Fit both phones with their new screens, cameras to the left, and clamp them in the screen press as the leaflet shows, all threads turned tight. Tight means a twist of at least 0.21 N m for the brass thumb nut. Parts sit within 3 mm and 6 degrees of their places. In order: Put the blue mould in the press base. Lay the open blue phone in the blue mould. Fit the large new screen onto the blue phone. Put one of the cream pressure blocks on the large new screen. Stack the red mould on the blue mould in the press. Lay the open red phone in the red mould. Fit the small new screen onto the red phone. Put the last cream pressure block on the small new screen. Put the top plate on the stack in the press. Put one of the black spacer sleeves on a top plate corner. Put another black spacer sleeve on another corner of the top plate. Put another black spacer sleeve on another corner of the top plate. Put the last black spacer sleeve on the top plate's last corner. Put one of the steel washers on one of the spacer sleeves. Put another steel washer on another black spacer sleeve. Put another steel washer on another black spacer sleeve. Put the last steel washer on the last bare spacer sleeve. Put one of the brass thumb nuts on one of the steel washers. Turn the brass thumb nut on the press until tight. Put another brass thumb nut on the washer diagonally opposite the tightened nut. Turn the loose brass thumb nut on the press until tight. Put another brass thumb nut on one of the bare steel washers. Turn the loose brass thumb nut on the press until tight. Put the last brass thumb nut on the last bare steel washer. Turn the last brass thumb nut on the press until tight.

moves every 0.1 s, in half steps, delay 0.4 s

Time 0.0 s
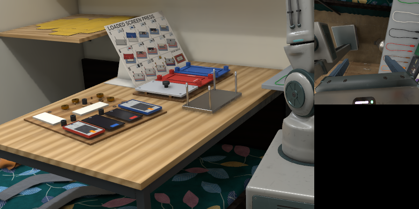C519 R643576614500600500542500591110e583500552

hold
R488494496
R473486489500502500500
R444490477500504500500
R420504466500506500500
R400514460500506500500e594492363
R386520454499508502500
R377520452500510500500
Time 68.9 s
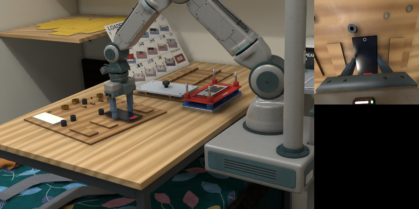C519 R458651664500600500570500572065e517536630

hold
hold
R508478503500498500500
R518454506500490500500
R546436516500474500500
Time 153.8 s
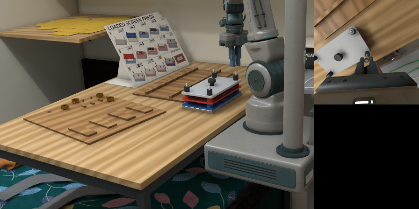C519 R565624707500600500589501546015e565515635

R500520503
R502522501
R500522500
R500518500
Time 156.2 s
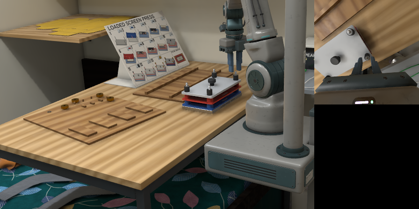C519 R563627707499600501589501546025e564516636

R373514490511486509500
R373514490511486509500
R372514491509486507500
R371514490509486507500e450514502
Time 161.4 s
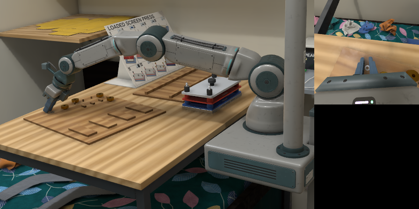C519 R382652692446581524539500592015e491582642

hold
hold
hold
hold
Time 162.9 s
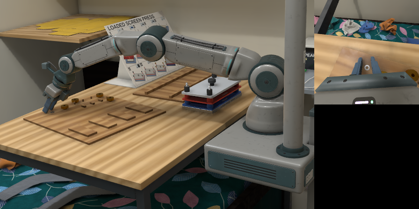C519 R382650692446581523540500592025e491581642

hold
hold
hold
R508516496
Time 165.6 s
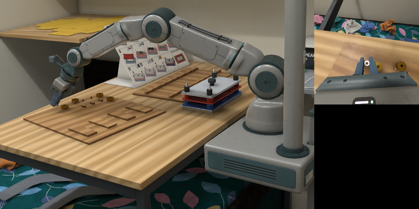C519 R392644691445581521535500594014e497567642

R627480529500472500500e612452565
R626482530498470499500e614462562
R628480531498470499500
R628480531498472499500
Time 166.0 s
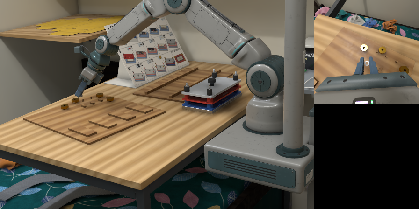C519 R416639697442581510517500598014e516549655

R626480527497472500500
R627482523497472500500
R626482505498470499500
R622480481498470499500
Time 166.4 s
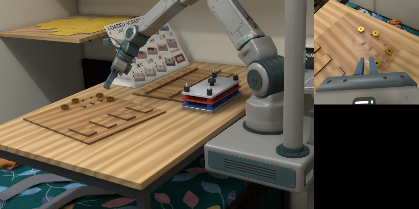C519 R443634703441581499497499600014e539540667

R617480454497472500500
R615480438497472500500
R614480429500472500500
R614480429500472500500
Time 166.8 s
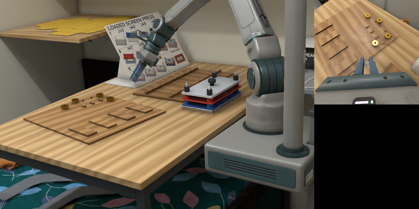C519 R469630705443581487477500597014e561536672

R614480429497470500500
R614480429497470500500
R614480429498472499500
R615482428498472499500
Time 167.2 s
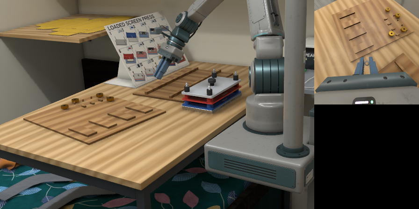C519 R495626690447581475456499590014e582526661

R609486433497472500500
R595492440497476500500
R568498459498482499500
R540502475498488499500
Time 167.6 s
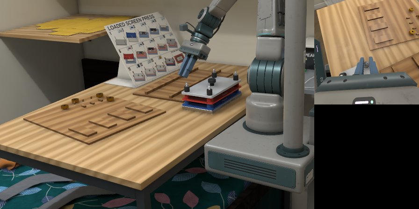C519 R516622677452581466441499581014e589520649

R519502492
hold
hold
hold
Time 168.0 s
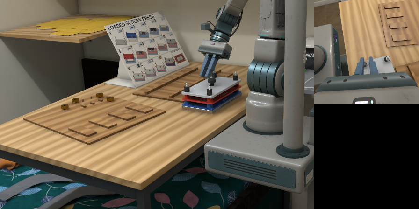C519 R533621666458581459429500571014e588515634

R500508497
R501514496
R501520496
R501522496
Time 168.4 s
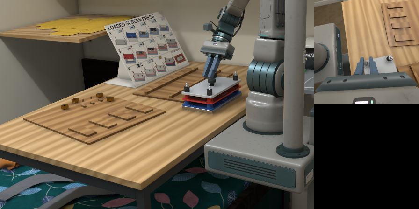C519 R535621666459581458428500570014e588514633

R500522497
R498518499
R500514500
R500510500
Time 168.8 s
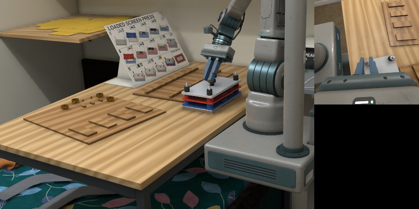C519 R535625665459581458428500570015e590515635

hold
R500502500
hold
hold
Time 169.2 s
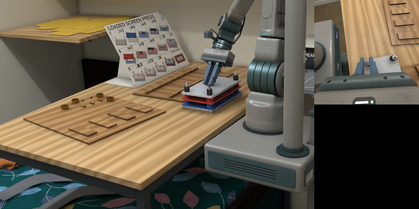C519 R535628665459581458428500570015e592517639

R500504500
R500510500
R500514500
R500512500
R500508500
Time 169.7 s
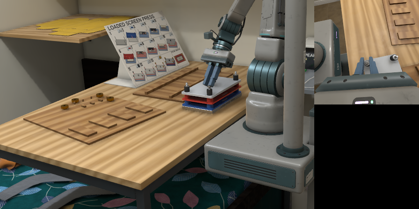C519 R535629665459581458428500570015e592517639

R500502500500500500510
hold
hold
hold
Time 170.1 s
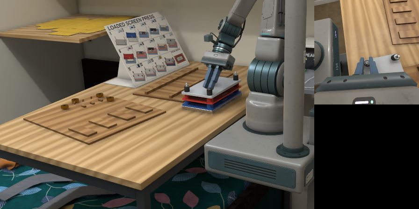C519 R535631665459581458428500570015e593518642

R500498500
R499480502
R492460504503500500500
R469454514505498497500
R443464527508498493500
R416484543511496489500
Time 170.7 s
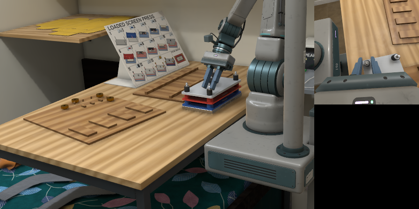C519 R535631665459581458428500570025e594518642

R398502552514496485516
R386516558515496484500
R385522560517496485500
R386526558518496486500
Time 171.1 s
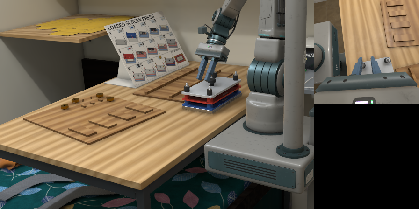C519 R527623669462584461428500569025e587516639

R386528558518498486500
R386528558518498486500
R386528558520496485500
R388528559520496485500
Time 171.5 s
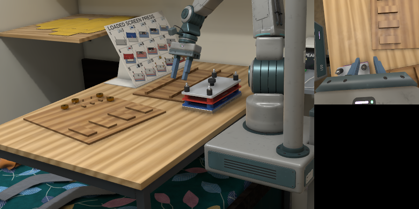C519 R503626681473591469425501566041e576524657

R388528559518496486500
R386528561518496486500
R388528559518496486500
R390528556520496488500
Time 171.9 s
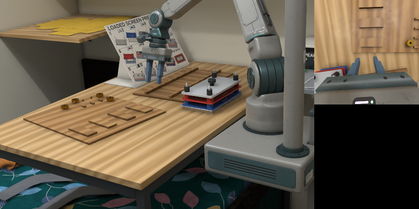C519 R483631691482596478423500564041e560531666

R400526554519496489500
R424518542515498491500
R451514527509500495500
R478506516505500497500
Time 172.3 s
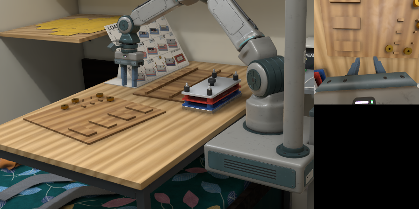C519 R456637705494599491421501562041e531552672

hold
R499500502
hold
R500504500
